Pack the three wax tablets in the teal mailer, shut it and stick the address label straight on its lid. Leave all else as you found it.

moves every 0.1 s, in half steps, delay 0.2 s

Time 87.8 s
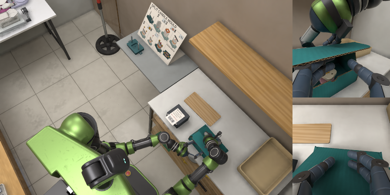C564 R606830343543579544572500430026t500478645i512521647m488521646e533815254 L583828325599510504504500400026t500522646i512479647m488479646e444819317

hold
L491506494
L481516488
R497498499499500503500 L467524478
R497498499498500504500 L454524472
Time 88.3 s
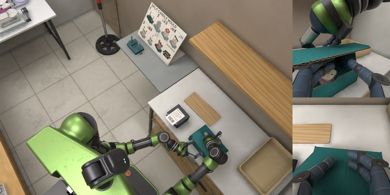C564 R606830343543579544572500430026t500478645i512521647m488521646e533815254 L583829325599510504504500400026t500522646i512479647m488479646e443819316

R497498499494500506500 L444516462
R496498498491500508500 L440498460
R496498498490500511500 L452464468
R497498499490500511500 L473432484
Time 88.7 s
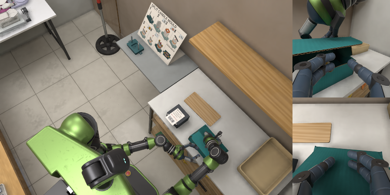C564 R606830343542580543572500430026t500478645i512521647m488521646e534815255 L577832320599511504504500400026t500522646i512479647m488479646e437819315

R497498499490500511500 L499416498
R498498501491500508500 L517420508
L537446517
L550474523
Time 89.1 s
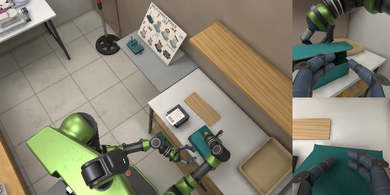C564 R606830343536585538572500431026t500478645i512521647m488521646e537813258 L572822317599511504504501400026t500522646i512479647m488479646e432819313

L551494525
L543500520
Rm500500501 L525500513
L510500505
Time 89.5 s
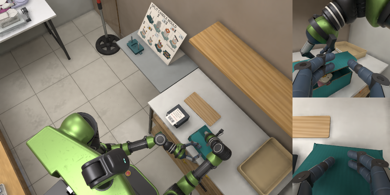C564 R606830343535587536572500431026t500478645i512521647m488521646e538813258 L579817320599511503503500400026t500522646i512479647m488479646e439819315

hold
hold
L496510493500502500500
L494522487
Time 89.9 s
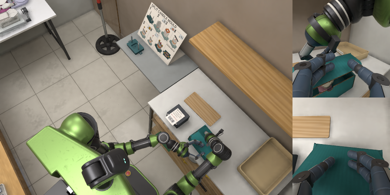C564 R606830343535587536572500431026t500478645i512521647m488521647e538813258 L582817322599510504503501400026t500522646i512479647m488479646e443819316

R497500499m500500499 L495534489500504500500
R496500498 L499536494499502498500
R496502498 L503538501
R496502498 L506538506500500496500
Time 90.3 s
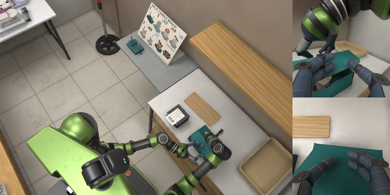C564 R605830343535587536572500431026t500478645i512521647m488521647e538813258 L582822320599510502502500400026t500522646i512479647m488479646e442819316

R496502498 L510536508501500494500
R496502498 L514536510501500494500m500499501
L516530511501500494500
R496502498 L517526513499500494500
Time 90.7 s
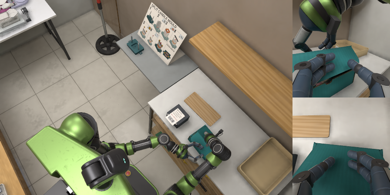C564 R605831343535587536572500431026t500478645i512521647m488521646e537813258 L584829322600507502502501400025t500522646i512479647m488480646e444819316

L515522512499500494500m500498501
R493502497 L514520510500500496500m500497501
L512514509
L510508505501500497500m500496501
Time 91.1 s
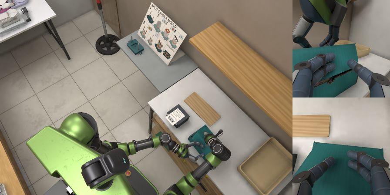C564 R605831343535587536572500431026t500478645i512521647m488521646e537814258 L586833324600504502502500400025t500522646i512479647m488481646e448818318

R496502498m500499500
L503500501m500495501
R497500499501502502500
Rm500498500 Lm500495501
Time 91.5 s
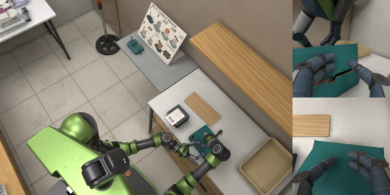C564 R605831343535586536572500431026t500478645i512521647m488522646e537814258 L588834325600503502502500400025t500522646i512479647m488481646e449818318

L500498500m500494502
Rm500498500
R496502498 L504500502
Rm500498500 L505500504m500494501
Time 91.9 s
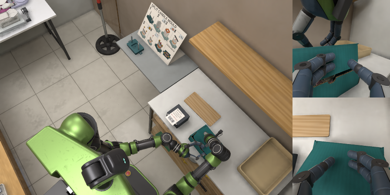C564 R605831343535587536572501430026t500478645i512521647m488522647e537814257 L588835325600503502502500400025t500522646i512479647m488480646e449818318

L508500505
R496502498m500497500 L506500506
R494504499 L504502502m500493502
R493506497 L500506500
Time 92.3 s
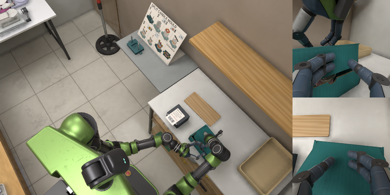C564 R605831342535586536572500430026t500478645i512521647m488521647e536814257 L589835325600503502502500400025t500522646i512479647m488480646e451818319

R493510497 L496508498
R492510495 L493510497
R492510495 L493508497
R493508497 L493506497
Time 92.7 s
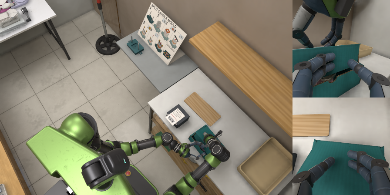C564 R604832342535586536572500430026t500478645i512521647m488521647e536814257 L588837325600503502502500400026t500522646i512479647m488479647e451818319

Rm500498499 L496502498
R494504499
Lm500493501
hold
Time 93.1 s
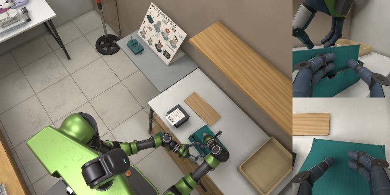C564 R604833342535586536572500430026t500478645i512521647m488521647e535814256 L588838325600503502502500400026t500522646i512479646m488479647e450818318

hold
R494504499 L485494491
R494506499498500501500 L468494480
R493510497498500504500 L445494468m500495502
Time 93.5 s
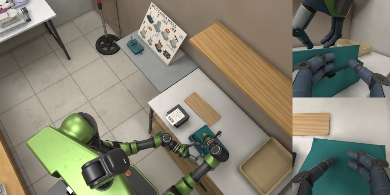C564 R604833342535586536572500430026t500478645i512521647m488521647e535814256 L588838325600503502502500400026t500522646i512479646m488478646e450818318

R493512497496502505500 L428496467506500501500m500500501
R493516497494502506500m500499500 L410500495522494505500m500505499
R492520498493502507500 L402506528541488510500
R492522498492502510500 L405510559556482515500m500504499
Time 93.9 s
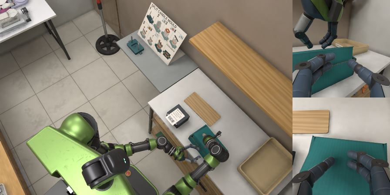C564 R603835341533588535571500430025t500478645i512521647m488520646e535814256 L579838320600504502502502400028t500522646i512479646m488474648e442819316

R493524497492502510500 L418512572563480518500
R496522498492502510500m500501500 L427510576566480520500
R496522498493502507500 L432508573566480523500
R497518499494502506500 L431506571567478524500
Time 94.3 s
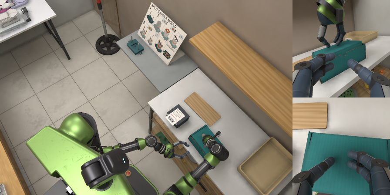C564 R602839341529591530571500429025t500478645i512521647m488520646e536814257 L563840329598510514510534407026t500522646i512479646m488479647e426819311

R497514499m500502501 L431506571565478526500
R497508499 L432508573565478526500
L433510574564478524500
Rm500503502 L434510576564478524500
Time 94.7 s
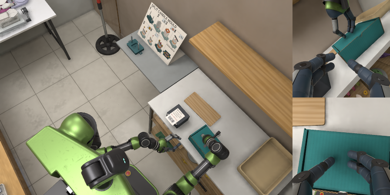C564 R602841341527593526570500429025t500478645i512521647m488519646e537813258 L551841342594516531512569429026t500522646i512479646m488479647e416818307

L434510576564478524500
R499492498 L433512574565480526500
R499476498501500502500m500503502 L435512573564480524500
R506452501504504510500 L441510565558482521500
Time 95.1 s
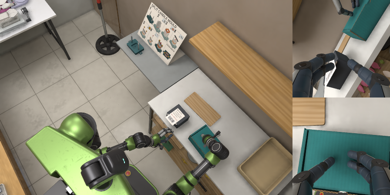C564 R602841341527593526570500429025t500478645i512521647m488520646e537813258 L539843356586514548507592461026t500522646i512479646m488479647e410816305

R512432504507508519500m500501500 L452506551547486518500
R523436507509516534500m500499499 L470502531531490512500
R530450507512522546500 L485500514
R537464510515526554500
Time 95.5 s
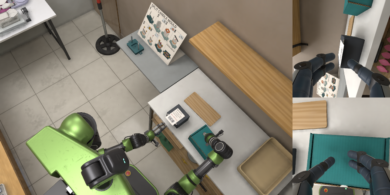C564 R603832341519594528567509426026t500478645i512521647m488522647e542811261 L528845367580507560495600494026t500522646i512479646m488479647e405814302

R537468510516528556500
R533472508514524550500
R525476506513520539500
R514486503509512525500
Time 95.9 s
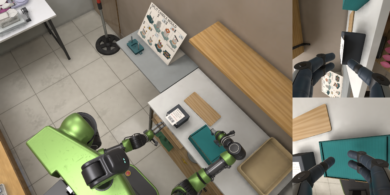C564 R608827343495594534550531419026t500478645i512521647m488521647e551807263 L528845368579506561495600496026t500522646i512479646m488479647e405814302

R506492501
hold
hold
hold
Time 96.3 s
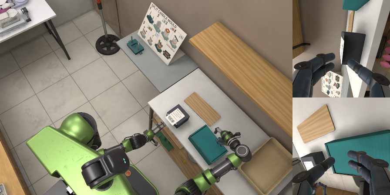C564 R611825344484591538538542418026t500478645i512521647m488521647e556804264 L528845368579506561495600496026t500522646i512479646m488479647e405814302

L508502505t500494500i500505500m500505500
L517504513
L530504522t500494500i500505500m500506500
L537504526498502501500t500494500i500505500m500506500
L540504527t500494500i500505500m500506500
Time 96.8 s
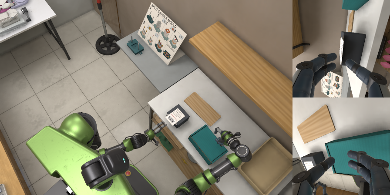C564 R611825344484591538539542418026t500478645i512521647m488521647e556804264 L530845369579506561495600496017t500517646i512483647m488483647e406815303

L537504526t500494500i500505500m500506500
L534502524t500494500i500505500m500506500
L527502521t500494500i500505500m500506500
L518500514i500505500m500505500
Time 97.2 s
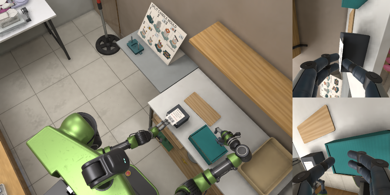C564 R611825344484591538539541418026t500478645i512521647m488521647e556804264 L536846374579507560494600496004t500510646i512488647m488490647e414817305

Lt500499500i500501500m500503499
Lt500495497i500502499m500504498
L500496500t500491494i500505497m500507496
L499480498t500489494i500507496m500508496
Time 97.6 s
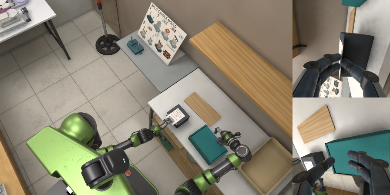C564 R611825344484591538539542418026t500478645i512521647m488521647e556804264 L540846376579507560494600496000t500506646i512491647m488492647e418818307

L499460498i500507497
L496436498m500508496
L502424496
L529436487502498496500m500508497
